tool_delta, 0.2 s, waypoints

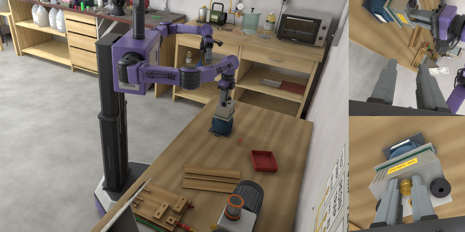R 313 740 1377, 0 100 -1, 66 1 76, 18. L 237 603 1600, 5 57 -82, 5 -82 -57, 30. Base. Camera 934, 3 53 85, 100 -6 0

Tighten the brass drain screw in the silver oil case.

R500500500499500568492 L500500500 B500500500
